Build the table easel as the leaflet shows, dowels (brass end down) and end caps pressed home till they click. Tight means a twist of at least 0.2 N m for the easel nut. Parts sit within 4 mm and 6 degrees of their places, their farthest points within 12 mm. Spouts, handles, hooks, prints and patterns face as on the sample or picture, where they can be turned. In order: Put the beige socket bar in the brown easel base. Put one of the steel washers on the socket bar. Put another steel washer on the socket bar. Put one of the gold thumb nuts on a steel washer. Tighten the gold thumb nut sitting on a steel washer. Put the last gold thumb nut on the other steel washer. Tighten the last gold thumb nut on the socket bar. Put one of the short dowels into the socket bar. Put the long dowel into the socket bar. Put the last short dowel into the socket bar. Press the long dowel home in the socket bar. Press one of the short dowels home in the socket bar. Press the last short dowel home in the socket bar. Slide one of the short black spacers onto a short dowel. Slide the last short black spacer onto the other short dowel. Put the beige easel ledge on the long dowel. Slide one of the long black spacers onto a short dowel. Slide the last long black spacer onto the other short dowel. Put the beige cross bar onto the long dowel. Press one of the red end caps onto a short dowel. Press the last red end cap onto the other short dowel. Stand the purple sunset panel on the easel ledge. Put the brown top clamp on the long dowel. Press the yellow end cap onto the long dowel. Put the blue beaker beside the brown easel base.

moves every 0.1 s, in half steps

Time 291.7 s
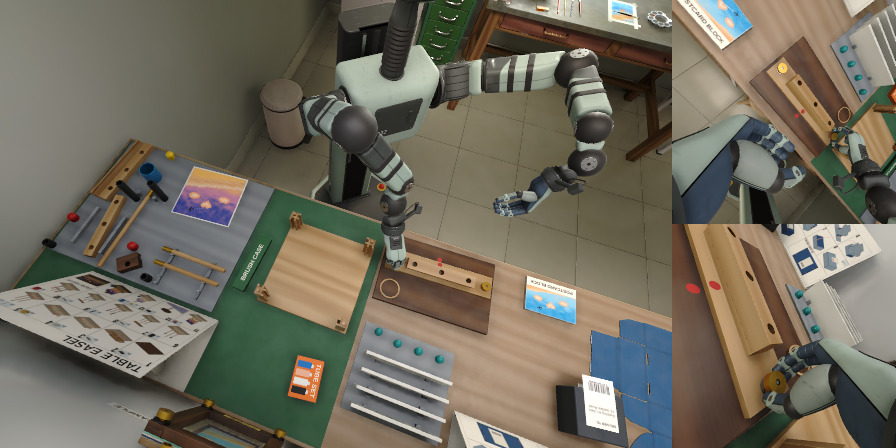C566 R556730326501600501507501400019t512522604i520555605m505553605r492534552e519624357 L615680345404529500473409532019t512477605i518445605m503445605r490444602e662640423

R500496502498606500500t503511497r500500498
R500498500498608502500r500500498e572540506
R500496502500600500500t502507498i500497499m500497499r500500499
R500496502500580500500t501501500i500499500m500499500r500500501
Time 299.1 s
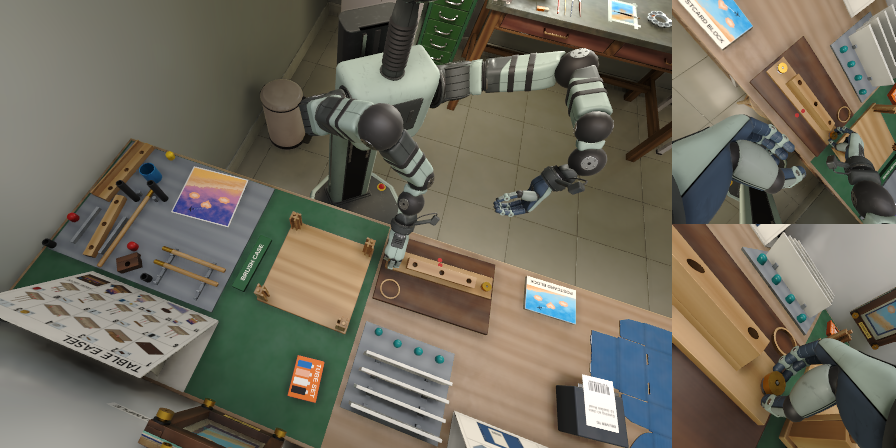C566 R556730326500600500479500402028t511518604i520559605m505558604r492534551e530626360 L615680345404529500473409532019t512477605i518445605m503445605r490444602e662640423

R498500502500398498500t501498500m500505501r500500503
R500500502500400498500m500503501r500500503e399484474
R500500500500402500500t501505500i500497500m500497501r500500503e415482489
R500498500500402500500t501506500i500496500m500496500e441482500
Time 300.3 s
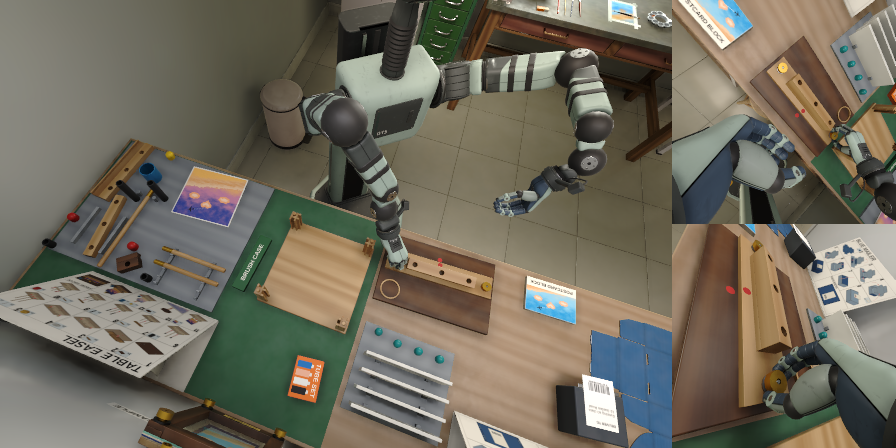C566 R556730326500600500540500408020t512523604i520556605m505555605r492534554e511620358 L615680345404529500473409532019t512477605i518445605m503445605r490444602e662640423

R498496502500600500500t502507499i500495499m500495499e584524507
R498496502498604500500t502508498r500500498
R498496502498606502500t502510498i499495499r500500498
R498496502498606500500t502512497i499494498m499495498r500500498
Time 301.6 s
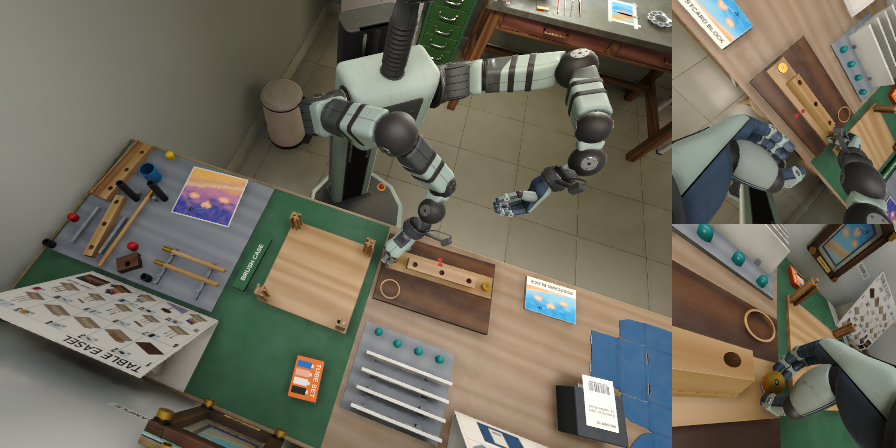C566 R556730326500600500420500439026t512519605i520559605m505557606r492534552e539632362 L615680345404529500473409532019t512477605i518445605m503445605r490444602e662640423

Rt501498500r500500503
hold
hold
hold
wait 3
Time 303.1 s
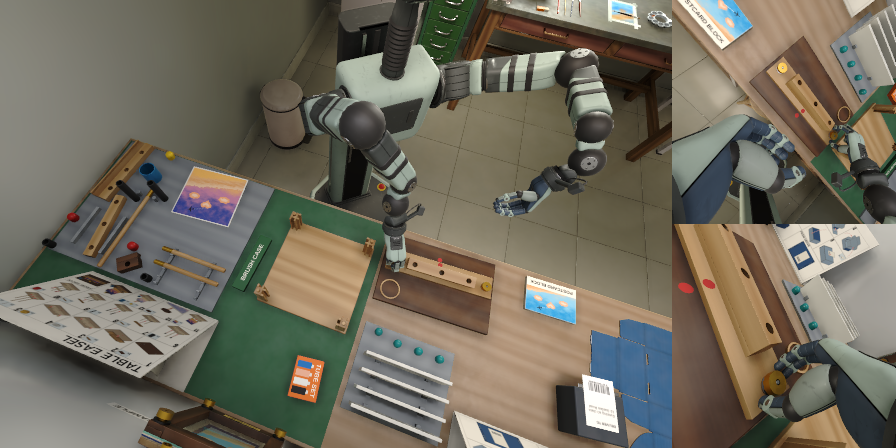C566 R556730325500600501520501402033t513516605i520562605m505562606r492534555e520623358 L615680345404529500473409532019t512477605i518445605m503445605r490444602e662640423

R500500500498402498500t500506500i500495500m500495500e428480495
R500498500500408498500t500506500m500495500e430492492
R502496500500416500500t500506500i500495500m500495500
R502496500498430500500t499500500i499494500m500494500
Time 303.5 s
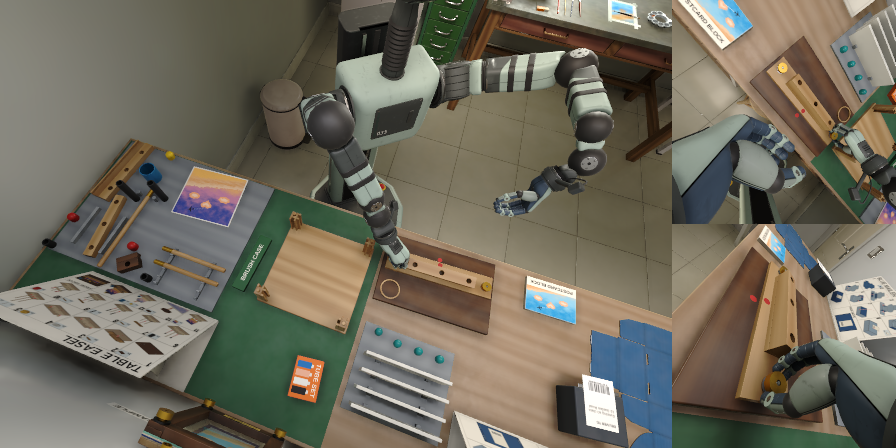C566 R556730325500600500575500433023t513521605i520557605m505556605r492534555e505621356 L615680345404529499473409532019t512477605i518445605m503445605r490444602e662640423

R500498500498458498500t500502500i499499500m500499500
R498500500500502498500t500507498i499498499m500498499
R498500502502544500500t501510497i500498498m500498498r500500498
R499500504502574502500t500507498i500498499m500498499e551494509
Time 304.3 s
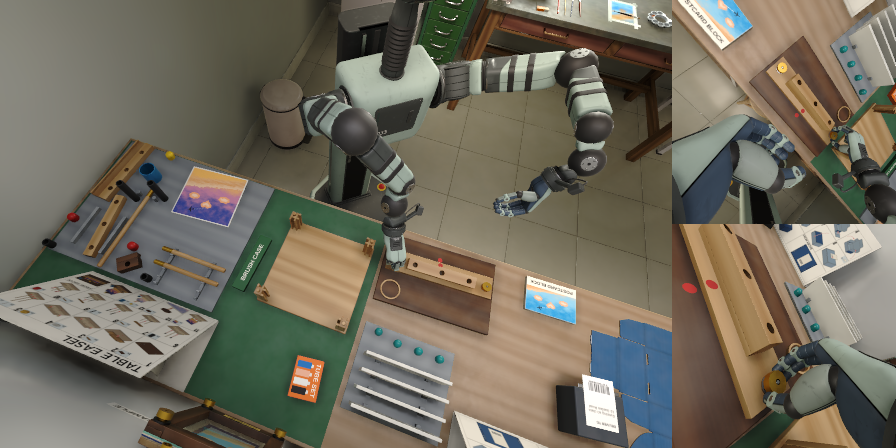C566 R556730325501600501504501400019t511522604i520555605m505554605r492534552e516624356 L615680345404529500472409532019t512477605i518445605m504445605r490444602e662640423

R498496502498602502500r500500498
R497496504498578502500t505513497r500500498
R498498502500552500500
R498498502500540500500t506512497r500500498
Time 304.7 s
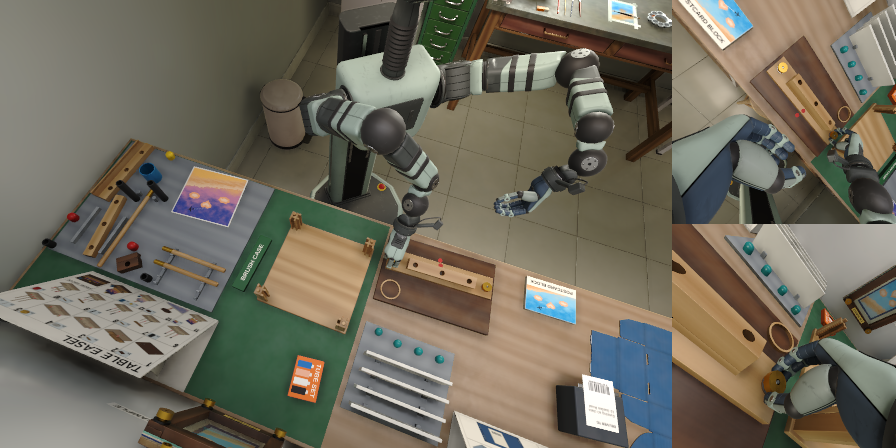C566 R556730326501600500455500411019t510523604i521555605m506554605r492534550e531628359 L615680345404529500473409532019t512477605i518445605m503445605r490444602e662640423

R496498501500490500500
Rt508513497m499495498r500501498
hold
hold
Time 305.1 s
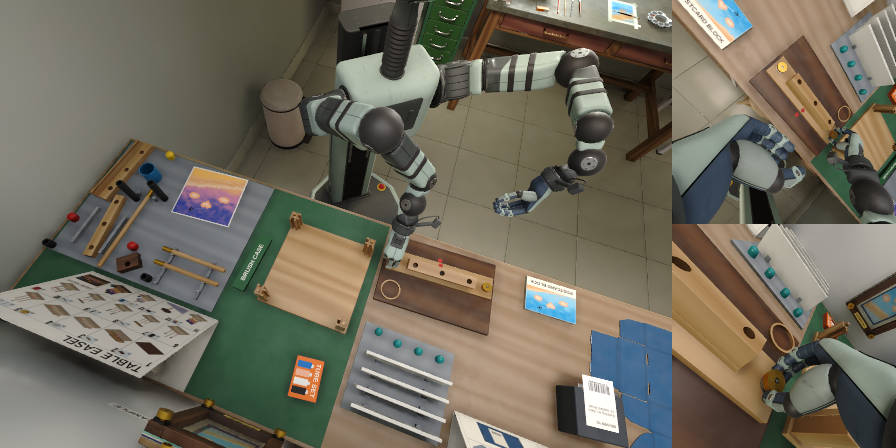C566 R556730326501600500462500407019t513523604i521555605m505553604r492535548e530627359 L615680345404529500472409532019t512477605i518445605m503445605r490444602e662640423

hold
Rt505515495i498491497m500495498r499501500
R498500502500504500500t506524491i497487495m500490496
R498500502500510500500t506528488i497484494m500488495
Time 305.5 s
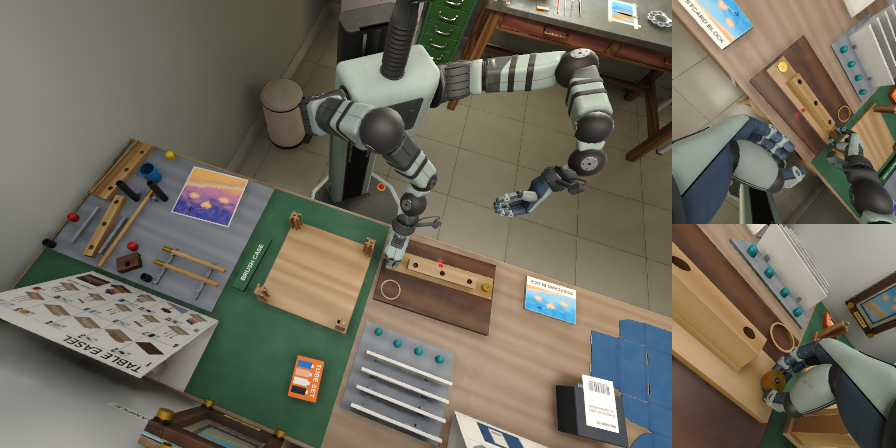C566 R556730326501600500461500408018t512524604i520555605m505553604r491536547e531627359 L615680345404529500473409532019t512477605i518445605m503445605r490444602e662640423

R498502502500514500500t506529488
R498502502500516500500
R498502502500518500500t508528488i497484494r500500499
R498502502500518500500
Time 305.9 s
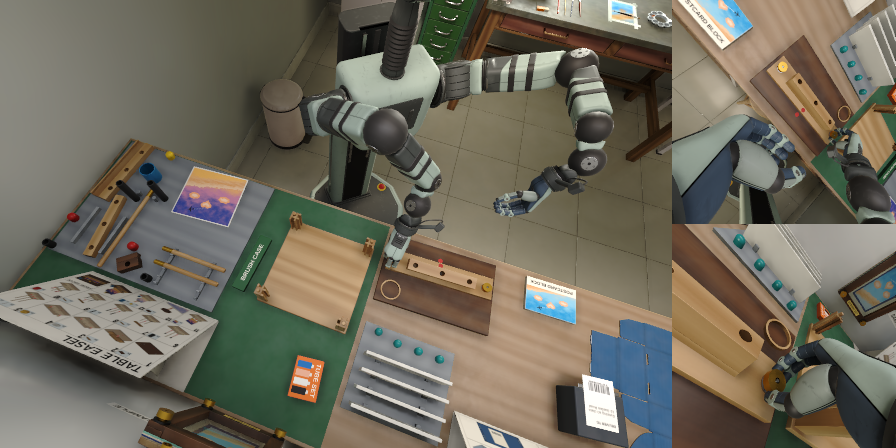C566 R556730326500600500450500413017t510525604i520555605m505553604r491536547e533629360 L615680345404529500473409532019t512477605i518445605m503445605r490444602e662640423

R498500502500518500500
R498500502500518500500
R498502502500518498500
R498500502500518500500
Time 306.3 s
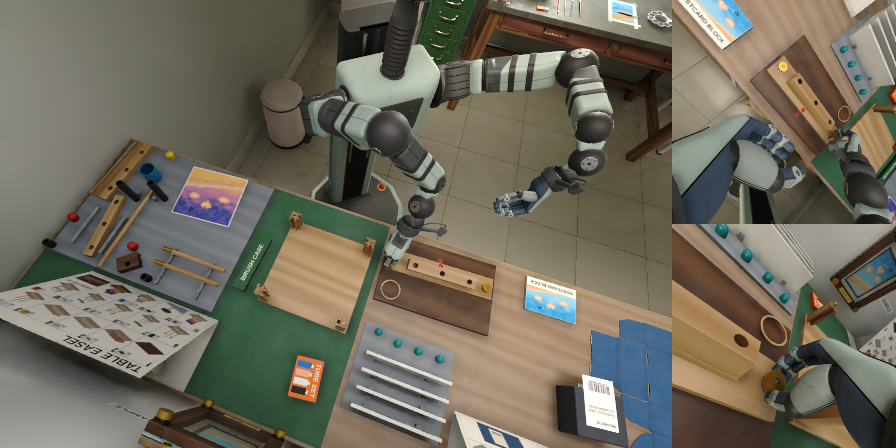C566 R556730326501600500440500420017t510525604i520555605m505552604r491536547e534630360 L615680345404529500473409532019t512477605i518445605m503445605r490444602e662640423

R496500501500518500500t511528488i497483494
hold
hold
R498500502500502500500
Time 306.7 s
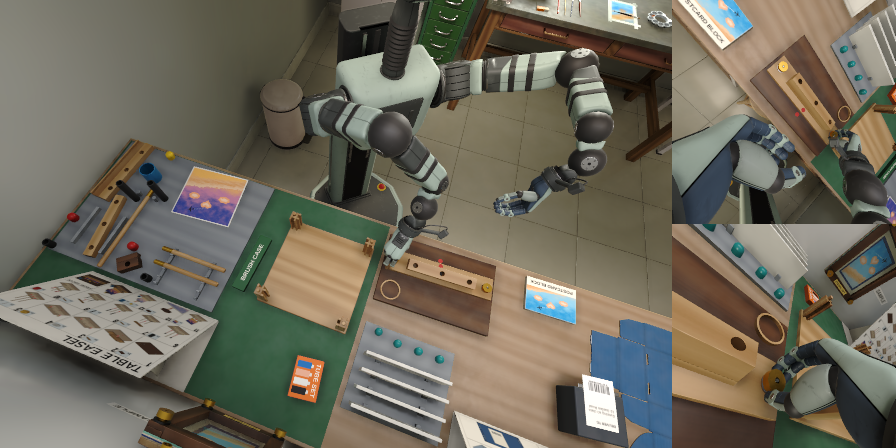C566 R556730326501600499435500424016t511525604i521555605m505552604r491536547e535631360 L615680345404529500473409532019t512477605i518445605m503445605r490444602e662640423

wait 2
Rt509522492i497487496m499492497
Rt503508498i499495499m500497499
Rt500499500i500501500m500501500
R496502499
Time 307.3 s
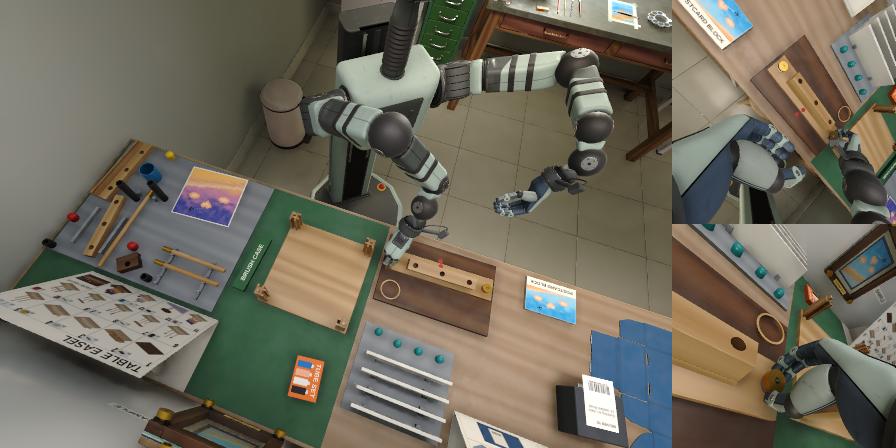C566 R556730326501600499435500424019t510523604i521557605m505553604r491536547e535631360 L615680345404529500473409532019t512477605i518445605m503445605r490444602e662640423

Rt500499500i500501500m500501500
Ri500501500m500501500
R498500502t501498500i500503500m500503500
Rt502493500i499507500m501508501r500499502
Rt503492500i499508500m500509501r500499504
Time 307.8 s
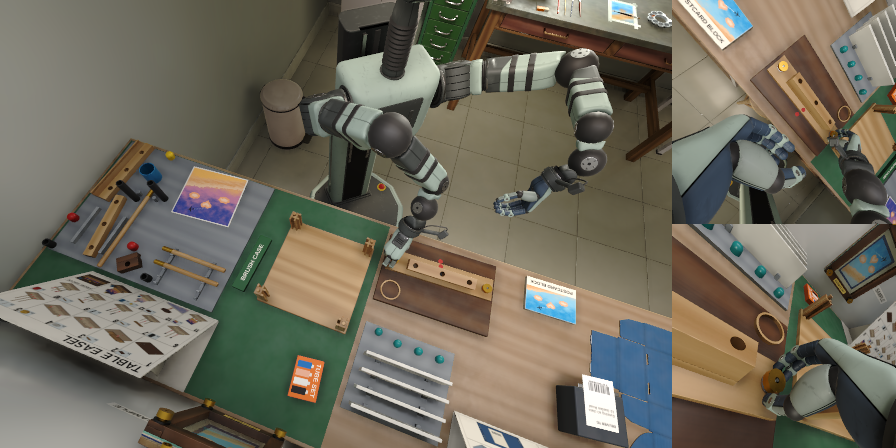C566 R556730326501600500435500424028t511519604i521561605m505558605r491536547e535631360 L615680345404529500473409532019t512477605i518445605m503445605r490444602e662640423

Rt503492500i498508500m500506501r500500505
Rr500499505
Rt501500500r500499504
Rt500502500r501499503
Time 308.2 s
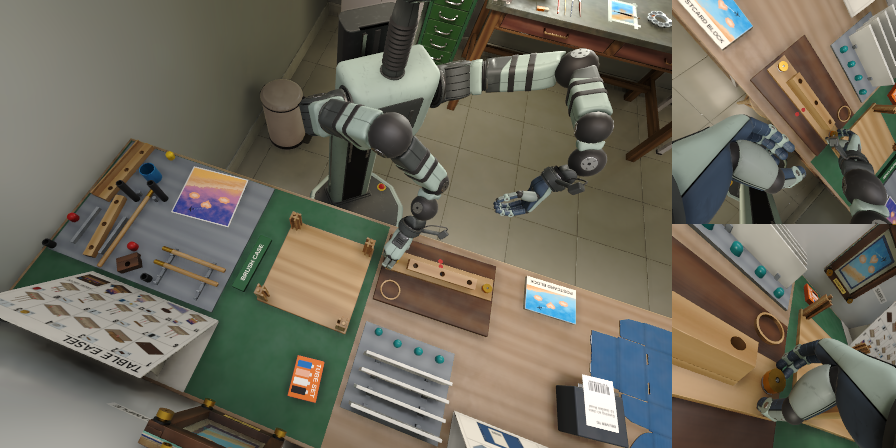C566 R556730326501600499435500424037t513514604i519567605m505562605r491534554e536631360 L615680345404529500473409532019t512477605i518445605m503445605r490444602e662640423

Rt499503500r501499503
Ri500499499
Ri501498500
Ri501496500
Rt500506499i500498500m500497499
Rt501516497i499493499m500492498r500500498
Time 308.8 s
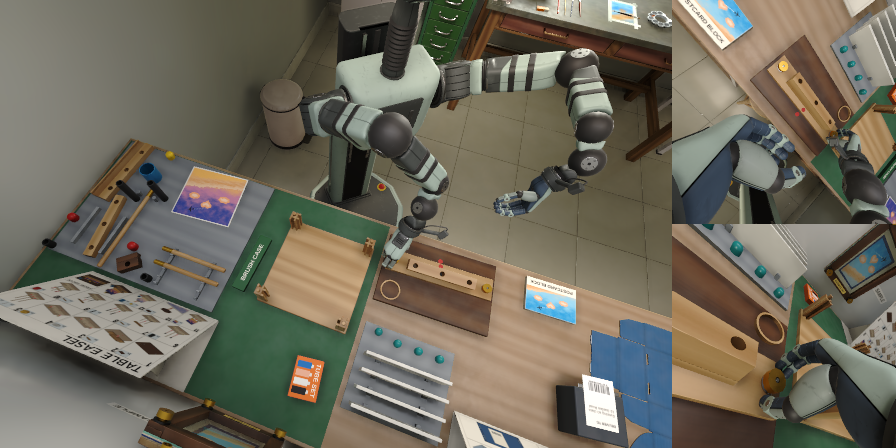C566 R556730326500600500435500424033t512517604i520564605m505562605r492534556e536631360 L615680345404529500473409532019t512477605i518445605m503445605r490444602e662640423

R498498500t502524493i499490498m500489496
R500496498500490500500t500495501i501499501m500503501r499500500
R499494492500472500500t500491502m500507502
R499494492500442500500t501488502i501503501m500509502
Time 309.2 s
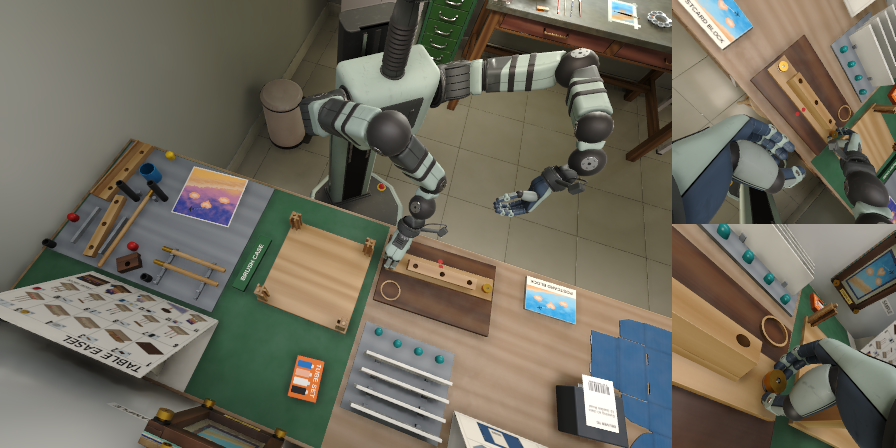C566 R556730325500600500446500416030t512518604i520562606m505561605r491534555e534630360 L615680345404529500473409532019t512477605i518445605m503445605r490444602e662640423

R499496496500416500500t501498501i500499500m500500501r500500501
R500498502500402498500t500506500i500494500m500496500
R500498502500404498500m500491500e411482472
R498498502498422500500t500507500i500494500m500495500
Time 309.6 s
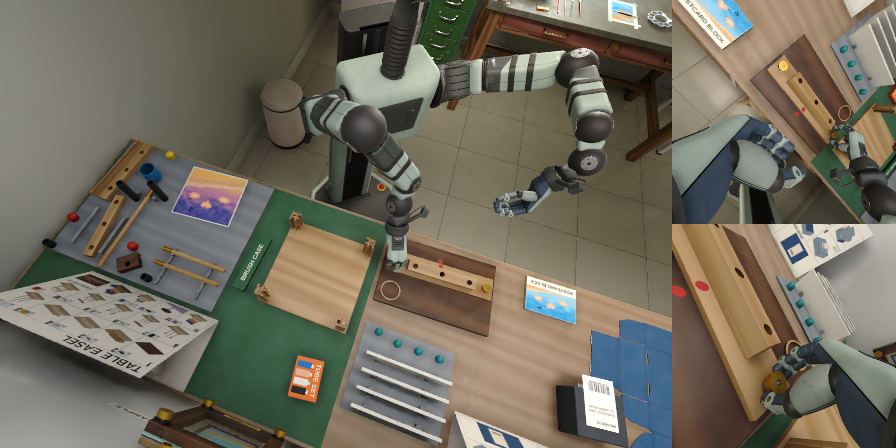C566 R556730325500600500511500401023t513521605i520557606m505557605r491534556e521624357 L615680345404529500473409532019t512477605i518445605m503445605r490444602e662640423

R498500500498444500500t500506500i500494500m500495500
R498500500500470500500t500505499i499497499m500499499
R498500502500488500500t500513496i499495498m500496498r500500498
Rt500520493i498492497m500493497
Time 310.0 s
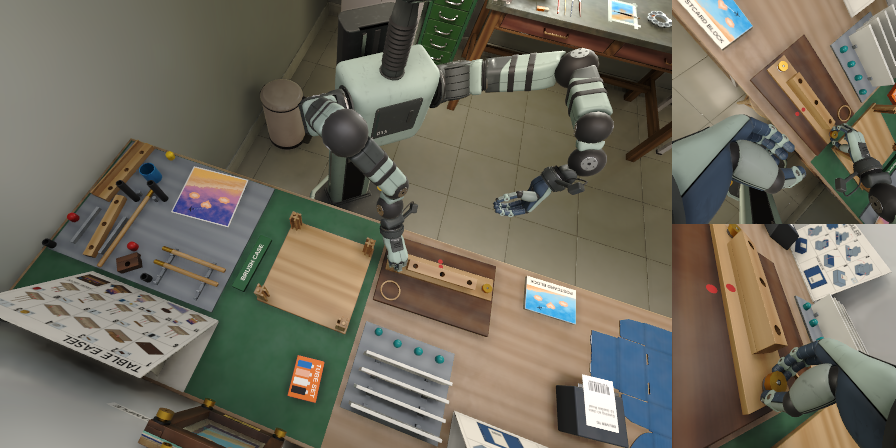C566 R556730325500600500530499405020t514523605i520555605m505555605r491534555e512624355 L615680345404529500473409532019t512477605i518445605m503445605r490444602e662640423

R498498500t500520493i499491497m500492497r500500497
Rt500520493i499489497m500491497
R498498500500502500500r500500498
R498498500500512500500r500500498
R498498500500520500500t499520493r500500498
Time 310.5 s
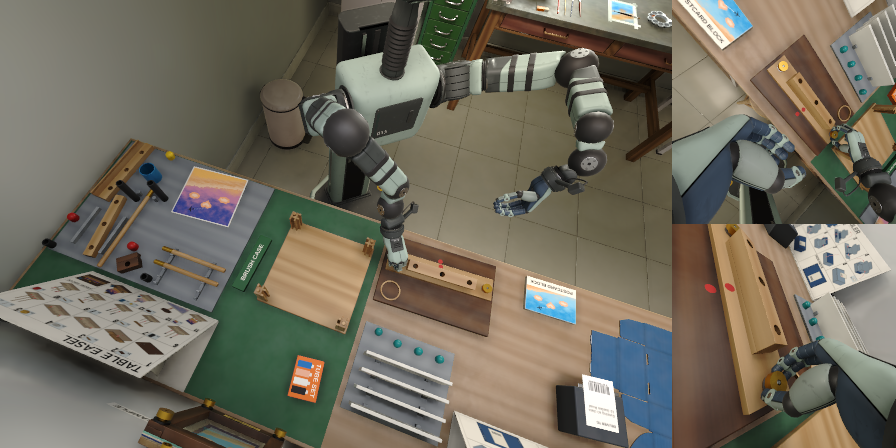C566 R556730325500600500527500404019t514523605i521554605m506555605r491534552e513624355 L615680345404529500473409532019t512477605i518445605m503445605r490444602e662640423

R498498500500524500500
R498498502500526500500i498491497r500500498
R496498501500526500500
R496498499500526500500
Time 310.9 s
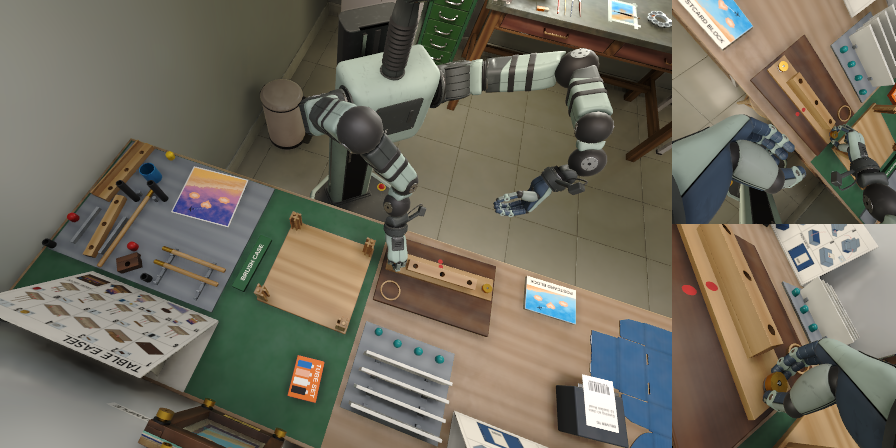C566 R557730325500600500509500400018t511523604i520553605m506555605r491534550e519624357 L615680345404529500473409532019t512477605i518445605m503445605r490444602e662640423

R496498501500526500500m499490496r500501498
R494498501500526500500
R494498501500526500500t505520494
R494498501500526500500
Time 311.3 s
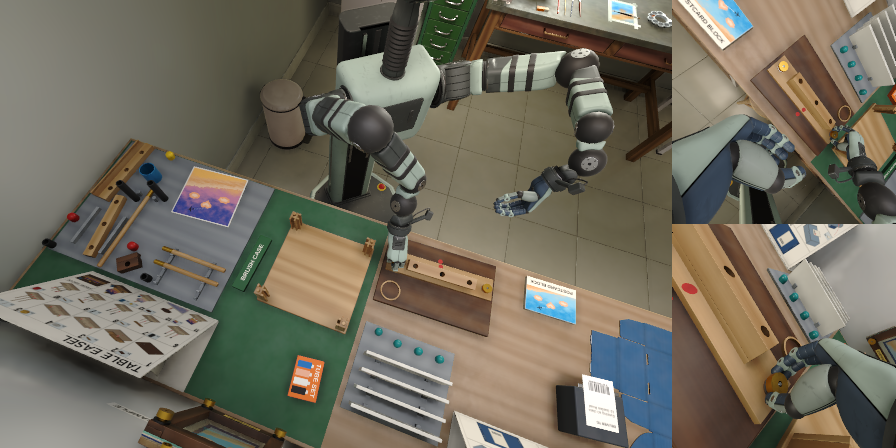C566 R557730325501600500491500400018t508524604i520553605m506556605r491535548e525625358 L615680345404529500473409532019t512477605i518445605m503445605r490444602e662640423

R494498501500520500500t508520494i498493498r500501499
R492498501500514500500
R491498503500510502500
R498498502500496500500t509520493m499489495r500501500
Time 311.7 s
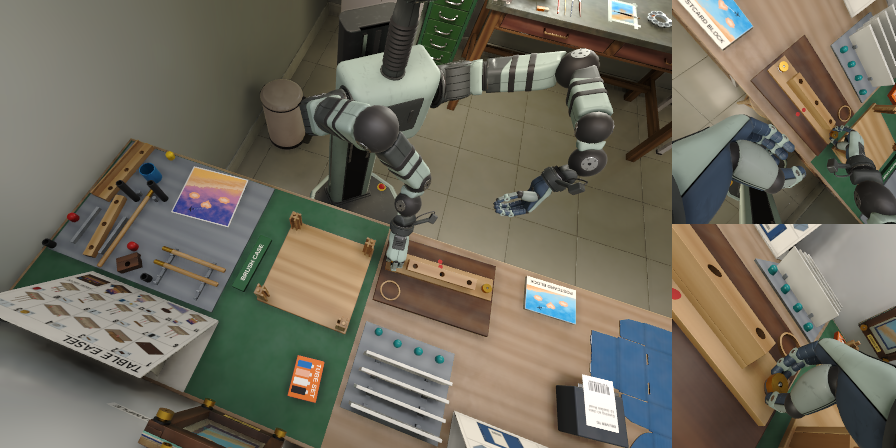C566 R557730325501600500480500402018t509524604i520552605m506556605r491535547e527626359 L615680345404529500473409532019t512477605i518445605m503445605r490444602e662640423

hold
R498498502
hold
hold
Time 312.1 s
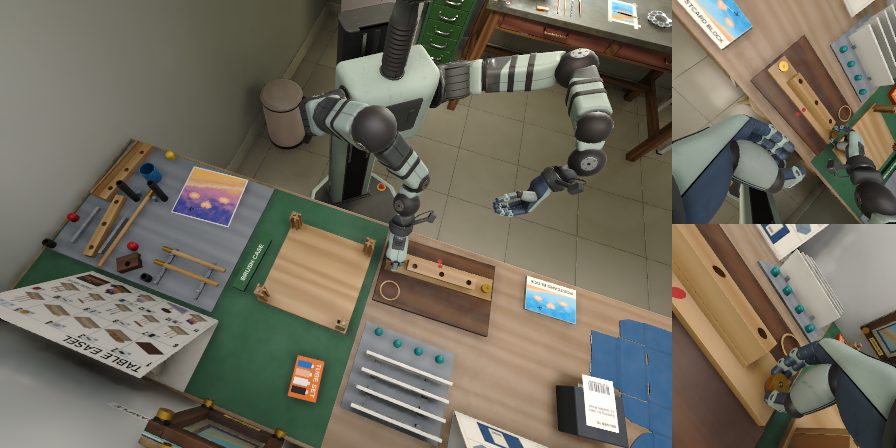C566 R557730325501600500483500401018t510524604i520552605m506556605r491536547e526625359 L615680345404529500473409532019t512477605i518445605m503445605r490444602e662640423

Rt509526489i498489496m499484493
R498498502500504500500t509528488
R498500502500508500500m499483493
R498502502500512500500i498488496
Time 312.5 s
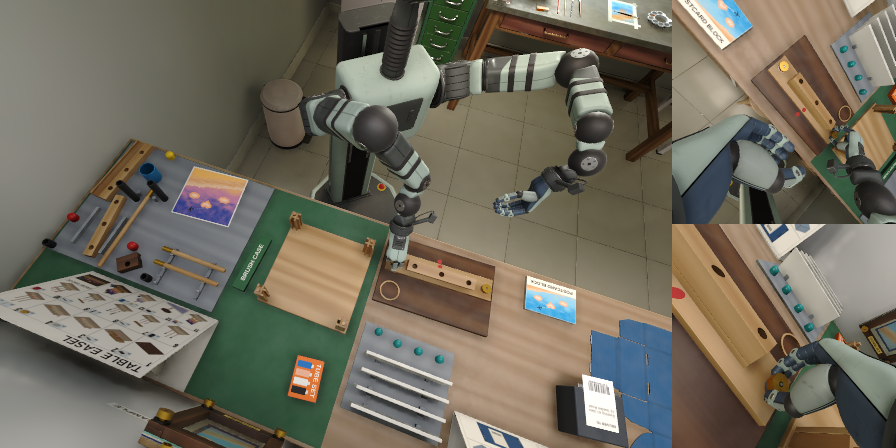C566 R557730325501600500481500402017t511525604i520552605m506556605r491536547e527626359 L615680345404529500473409532019t512477605i518445605m503445605r490444602e662640423

R498502502500514498500
R498502502500516500500
R496502501500516500500
R498502502500514500500t510528488i498490496m498483492
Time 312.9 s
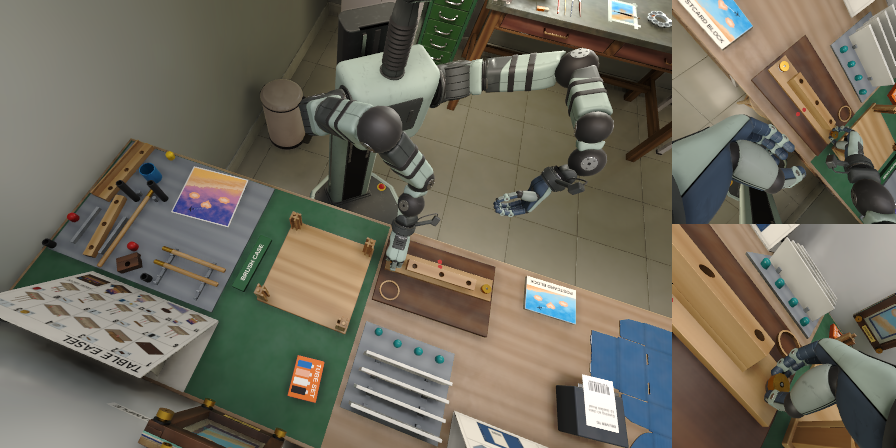C566 R557730325501600500473500404017t510525604i520552605m507557605r491536547e529627359 L615680345404529500473409532019t512477605i518445605m504445605r490444602e662640423

R496502501500514500500
R496502501500516500500
R496502501502516500500
R498500502502514500500
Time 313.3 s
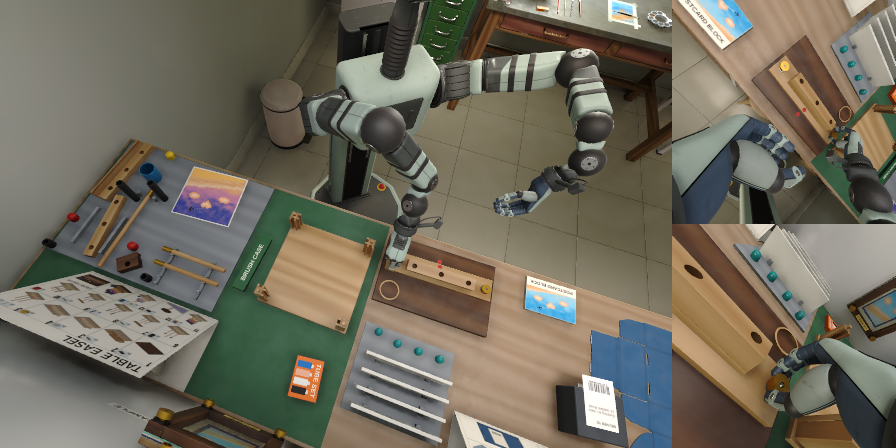C566 R557730325501600500462500407017t511524604i519551605m506556605r491536547e531628360 L615680345404529500473409532019t512477605i518445605m503445605r490444602e662640423

R498500502500510500500
Rt511529487
hold
hold
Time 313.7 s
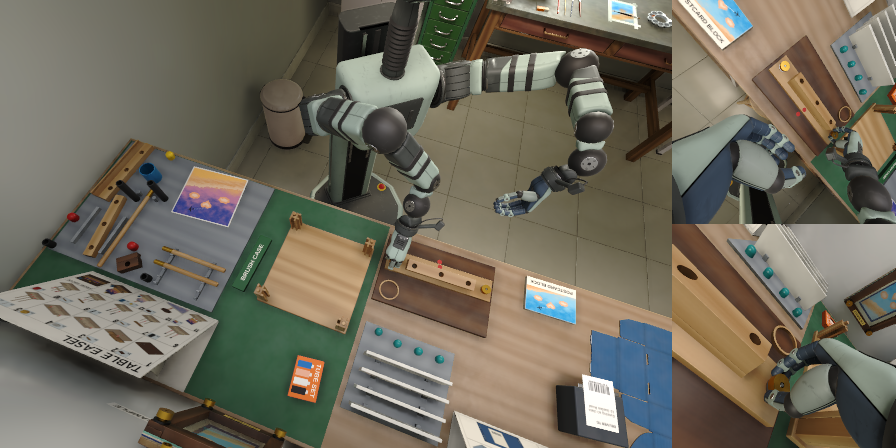C566 R557730325501600500459500409017t511524604i519551605m506556605r491536547e532628360 L615680345404529500473409532019t512477605i518445605m504445605r490444602e662640423

hold
R496502501500504498500
R496502501500510498500
R498504502500516500500
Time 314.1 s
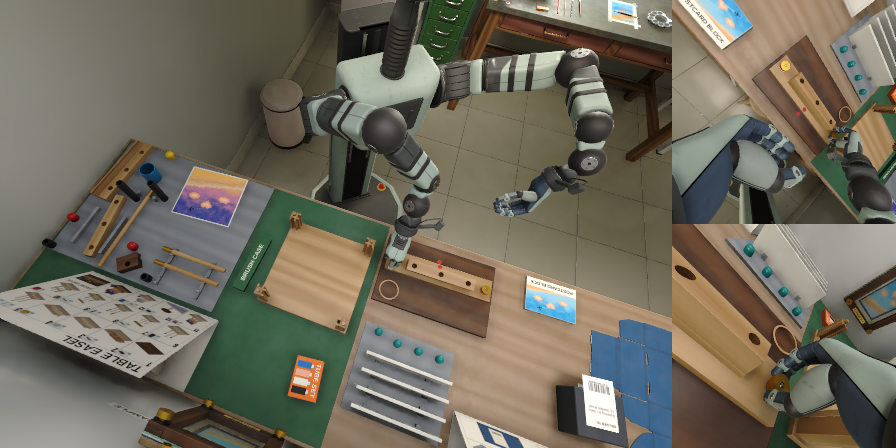C566 R557730325502600500457500410017t511524604i519551605m506556605r491536547e532628360 L615680345404529500473409532019t512477605i518445605m504445605r490444602e662640423

R498504502500518500500
R498504502500516500500
R495504503502512500500t505524489m499482492
Rt494512494i499491497m499488496
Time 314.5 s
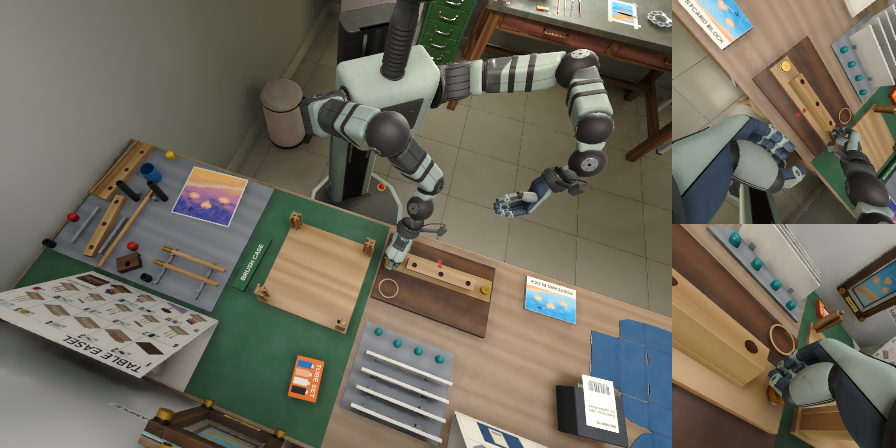C566 R557731324501600500447500415000t523543598i518548603m505550602r491536547e534630360 L615680345404529500473409531019t512477605i518445605m504445605r490444602e662640423

Rt494509496m499490497
Ri499489496
Rt495510495i499488496m500491496
Rt496511495m500491496
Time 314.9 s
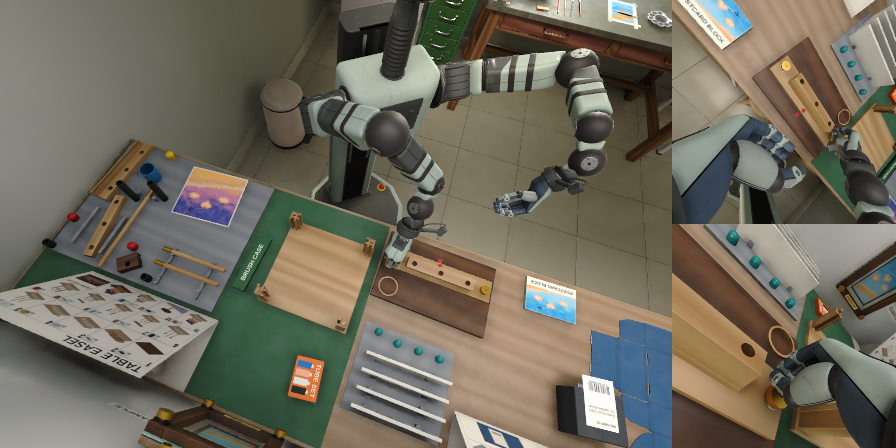C566 R557731324501600500447501416000t520543598i518548604m505546603r491536547e534630360 L615680345404529500473409532019t512477605i518445605m503445605r490444602e662640423

Ri499487495
Rt496508496i499489496m499493497
R499498504t495506498i499490497m499494498
R500494502t495504498i499491497m499495498
R500484502t494495502i500498499m500502500r500499502
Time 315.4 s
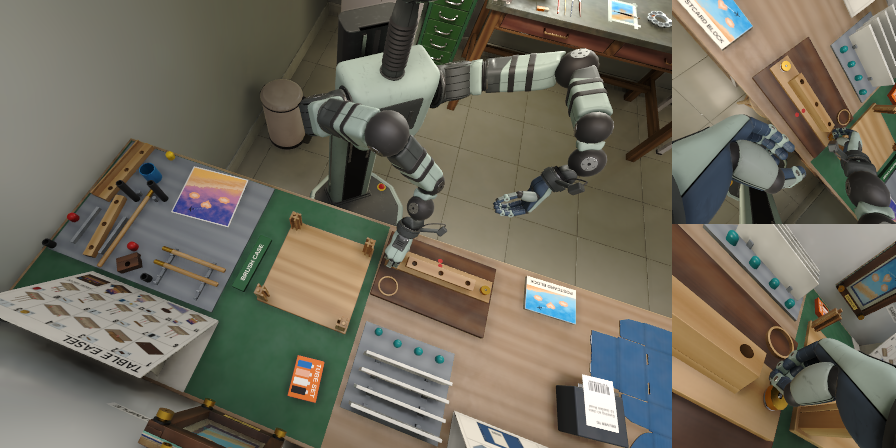C566 R557730324501600500447501416000t519543600i519548605m505545603r491536547e534629360 L615680345404529500473409532019t512477605i518445605m503445605r490444602e662640423

R499472504t494482504i501507500m501511502r500498506
R501464506t494477504i501512500m501516502r500499506
R501466508t495478504r500499505
R499474506t498487502r500499504
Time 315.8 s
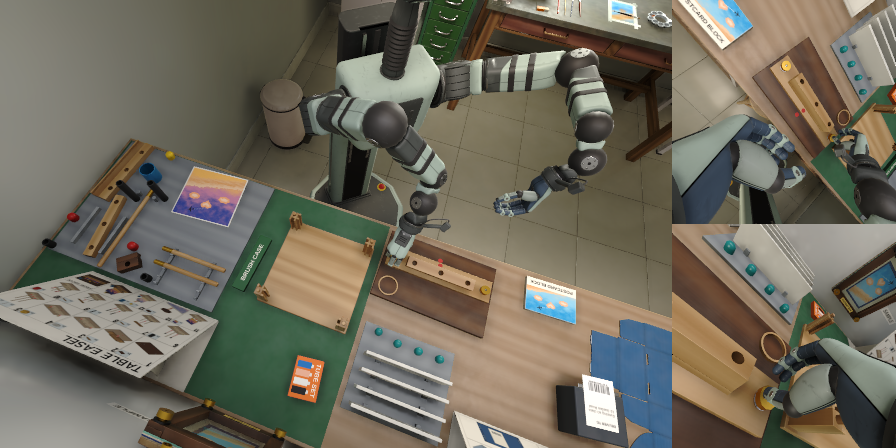C566 R557724325501600500447501415023t513523604i520558605m506558605r491535553e532625362 L615680345404529500473409532019t512477605i518445605m504445605r490444602e662640423

R499484504i500503500
Rt500499500
hold
hold
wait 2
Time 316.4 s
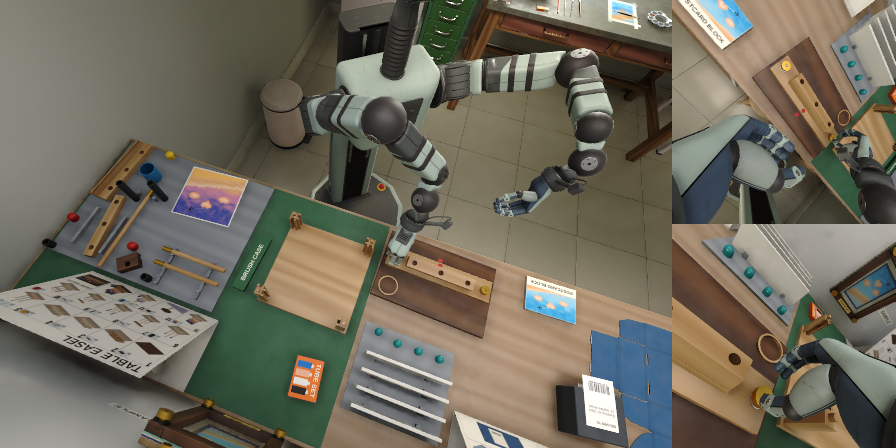C566 R557722326501600500447501415030t513518604i520561605m506561605r491533556e531624363 L615680345404529500473409532019t512477605i518445605m503445605r490444602e662640423

Re510496512
Re518490523
R496494501t500503500i500498500m500498500
R490488500i500499500m500499500
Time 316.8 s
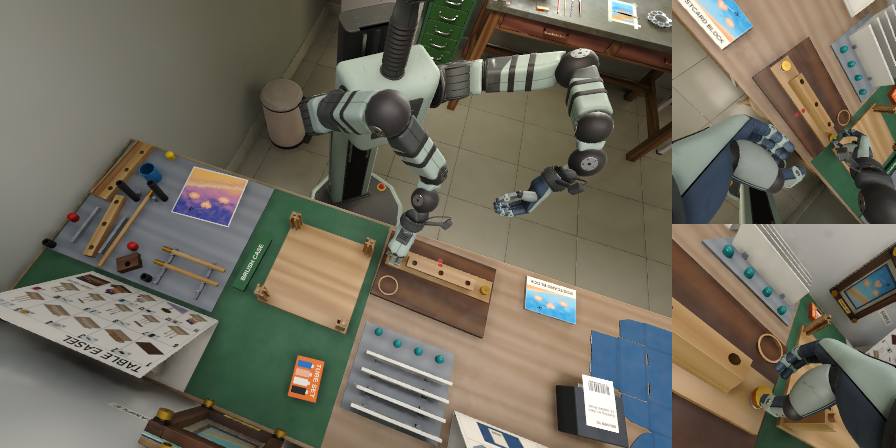C566 R557722326501600500447501415029t513518604i520560605m506561605r491533556e533622366 L615680345404529500473409532019t512477605i518445605m503445605r490444602e662640423

R481480495500498500500t500501500i500500501
R468464486i500501500
R456450482t500505499i500498499m500498499r500500499
R449440479t500501500i500498500m500499500r500501500
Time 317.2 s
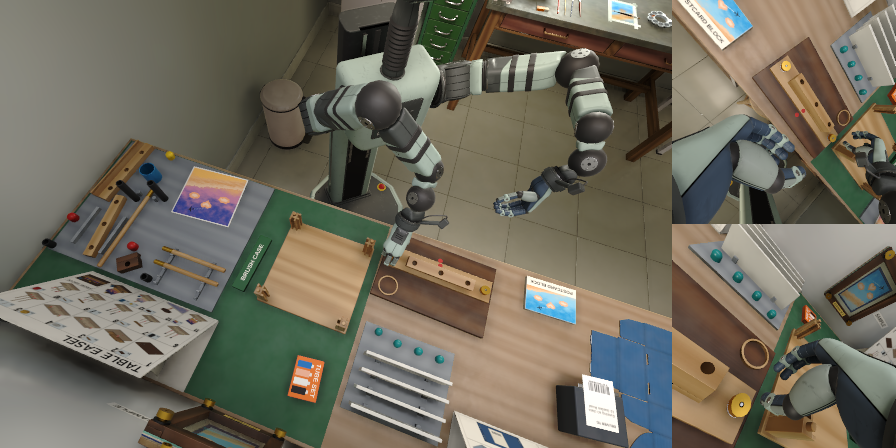C566 R552715323501600500447501415027t513520604i520560605m506559605r491533556e526617367 L615680345404529500473409532019t512477605i518445605m503445605r490444602e662640423

R445436478500498500500t500501500i500499500
R441436478t500504499i500497500m500498500r500500499
R431444478500498500500t500499500i500499500m500499500r500499500
R421462476500498500500
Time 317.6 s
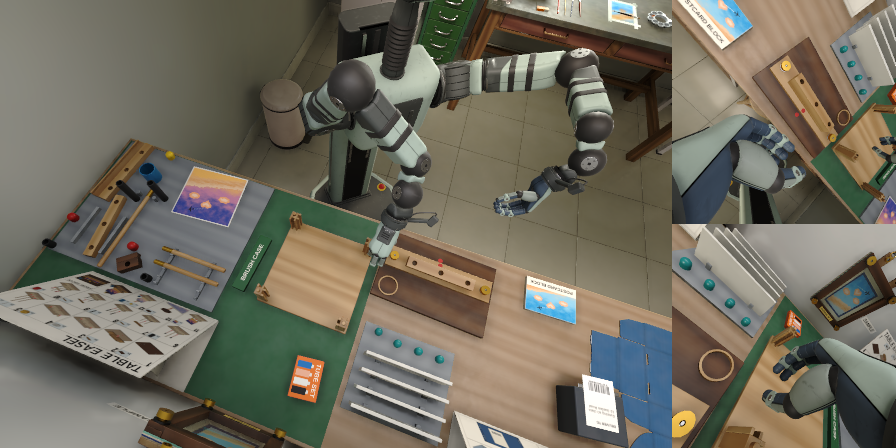C566 R539702318501600500449501414021t513524604i520557605m506558605r491534555e512609371 L615680345404529500473409532019t512477605i518445605m503445605r490444602e662640423

R412480479500496500500r500500501
R406492480500496500500
R404498481e420504494
R400500480500498500500
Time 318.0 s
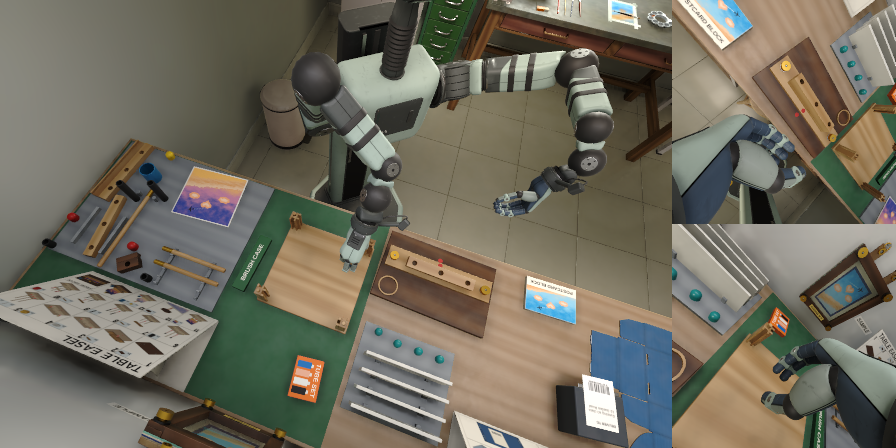C566 R520699313501600500451501413024t513521604i520557605m506558605r491534556e495608372 L615680345404529500473409532019t512477605i518445605m503445605r490444602e662640423

R402500481500496500500
R402500481500496502500
R402498479500496502500
R404498479
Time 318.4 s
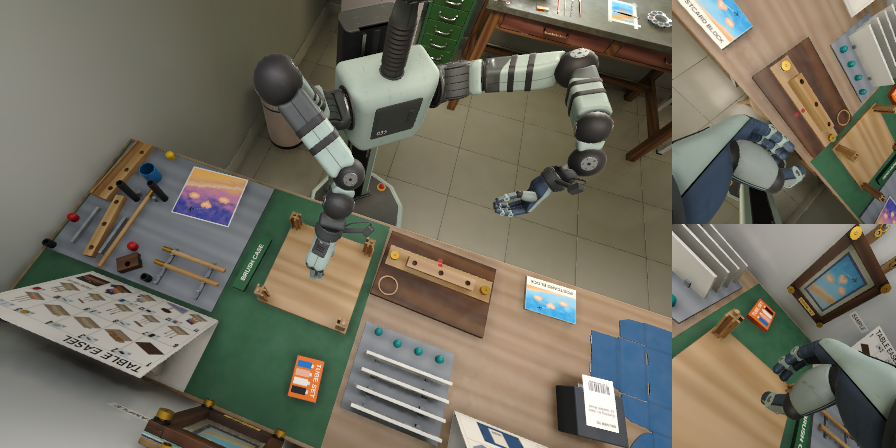C566 R499699308501600500453501412024t513521604i520557605m506558605r491534556e478610373 L615680345404529500473409532019t512477605i518445605m503445605r490444602e662640423

R404500481498498500500
R404500481498496500500
R409500484500496500500
R421500488e498490522
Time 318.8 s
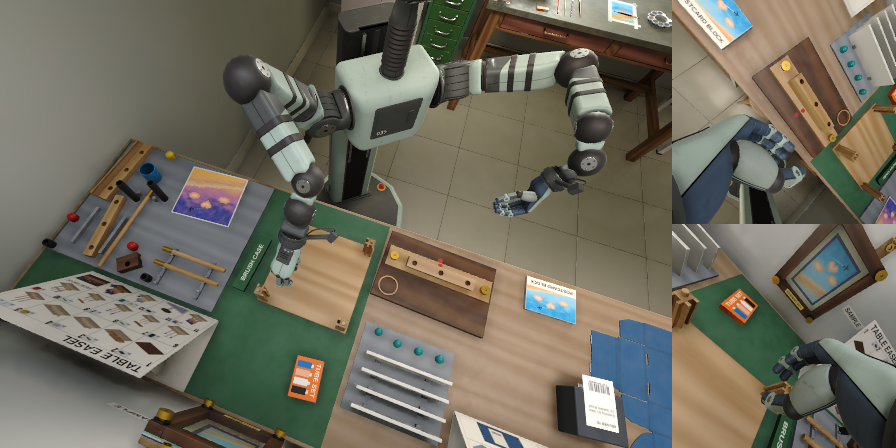C566 R482699304501600500455500411024t513521604i520557605m506558605r491534556e463614378 L614680345404529500472409532019t512477605i518445605m503445605r490444602e662640423

R430500494500498500500e549462521
R431494500e558460516
R420494506500498502500e537476510
R407498512500496500500e517490507
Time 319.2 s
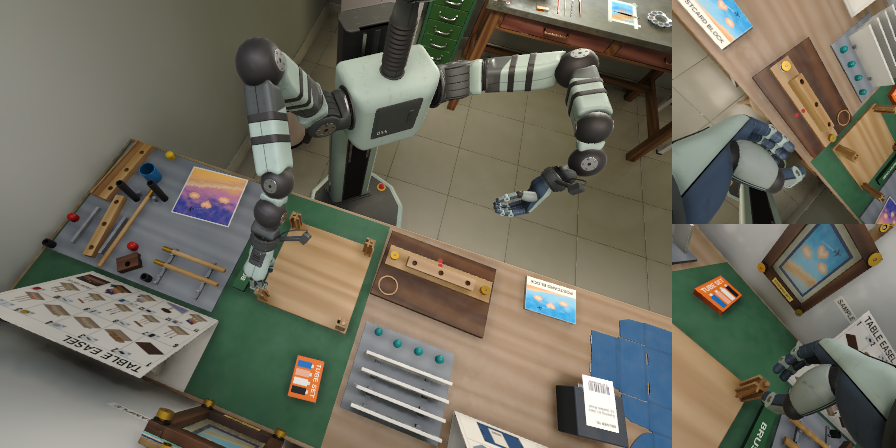C566 R464699303500600500457500410024t513521604i520557605m506558605r491534556e472608382 L615680345404529500473409532019t512477605i518445605m503445605r490444602e662640423

R398502515498496500500e504498503
R400504517498496500500e499502494
R402508524500496500500e498506486
R408514529e498512477
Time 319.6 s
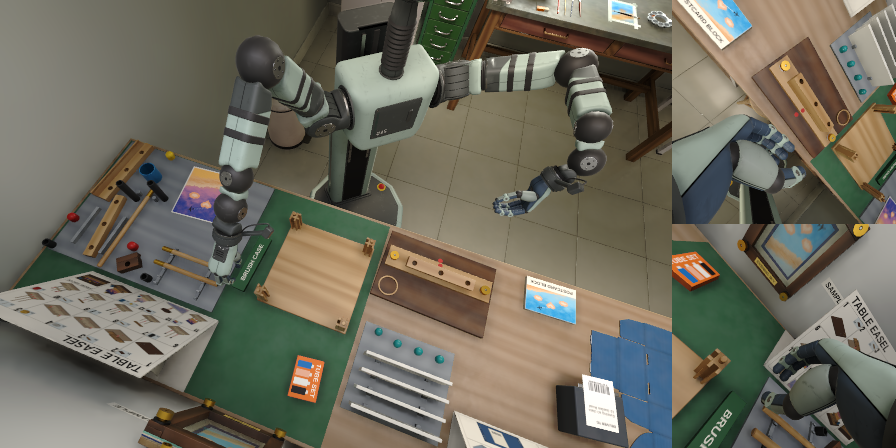C566 R442700306500600500460500408024t513521604i520557605m506558605r491534556e472608381 L614680345404529500472409532019t512477605i518445605m503445605r490444602e662640423

R413520536500498500500e493518472
R414526542500496500500e485524469
R413530544498496500500e480530466
R413530544498496500500e472538463
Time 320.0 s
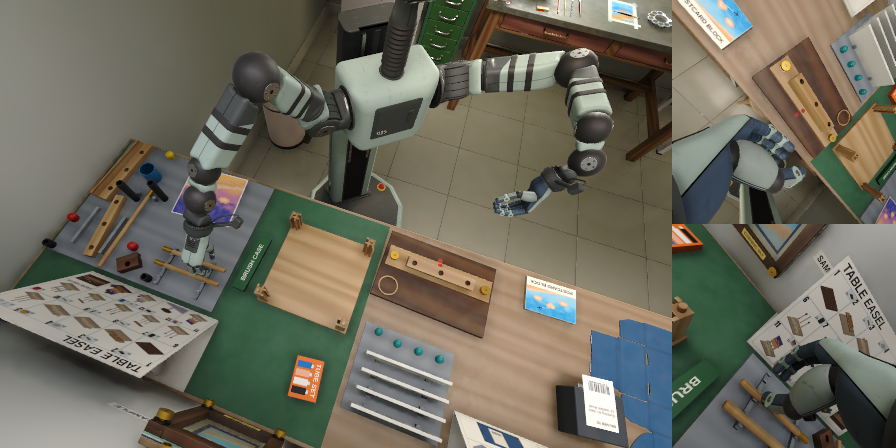C566 R424705314500600500462500408024t513521604i520557605m506558605r491534556e469612375 L614680345404529500472409532019t512477605i518445605m503445605r490444602e662640423

R417530542e468542462
R417530542500498500500e461550465
R419528543500496500500e450548483
R428524538
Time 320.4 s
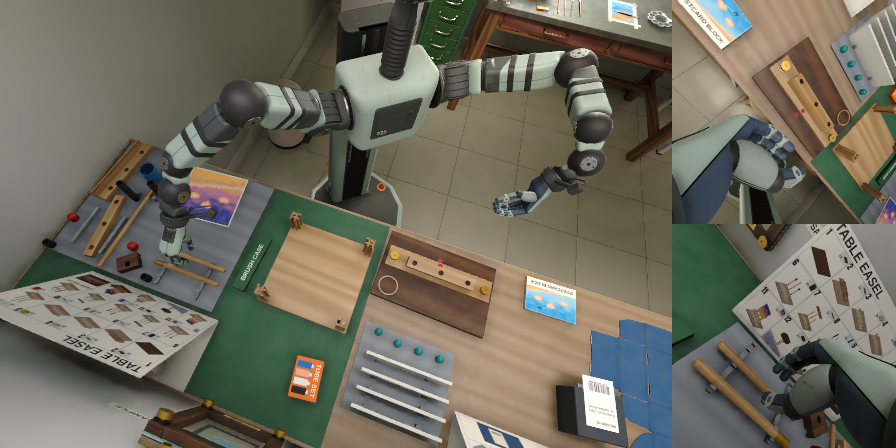C566 R406712323500600500464500407024t513521604i520557605m506558605r491534556e460622369 L614680345404529500472409532019t512477605i518445605m503445605r490444602e662640423

R448516528
R471510517
R488502508500498502500
hold
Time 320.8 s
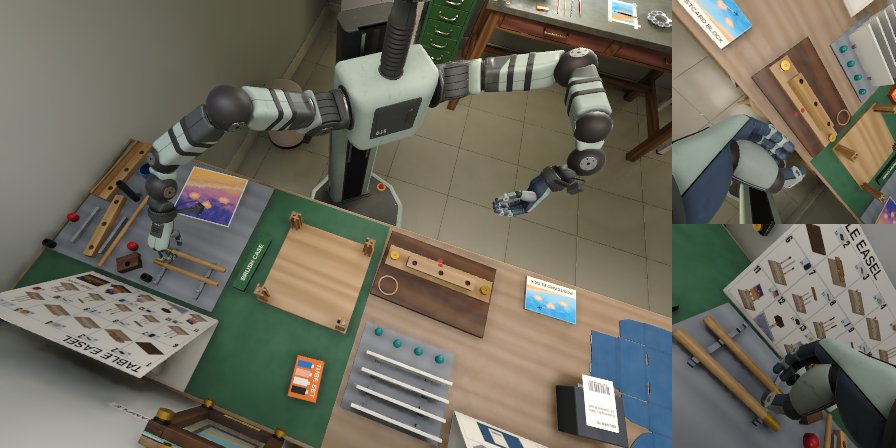C566 R398715327500600500465500406024t513521604i520557605m506558605r491534556e454626371 L614680345404529500472409532019t512477605i518445605m503445605r490444602e662640423

R502498502
hold
hold
hold
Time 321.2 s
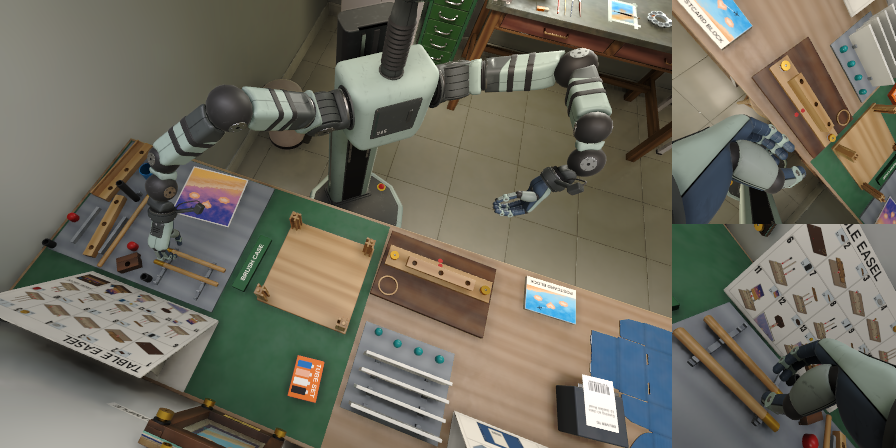C566 R398715327500600500466500406024t513521604i520557605m506558605r491534556e454626371 L614680345404529500472409532019t512477605i518445605m504445605r490444602e662640423

R504498503
hold
R504498503
hold
hold
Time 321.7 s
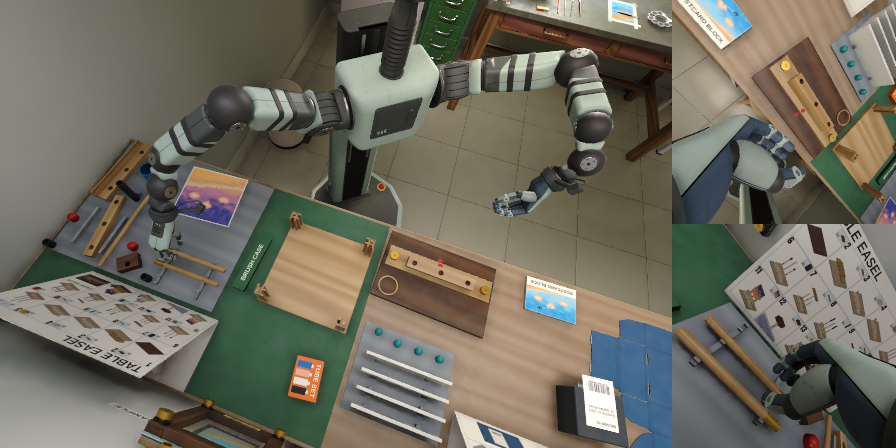C566 R399715327500600500466500406024t513521604i520557605m506558605r491534556e454626371 L614680345404529500472409532019t512477605i518445605m503445605r490444602e662640423

R502506502
R504518503
R506536503
R506550501498502500500
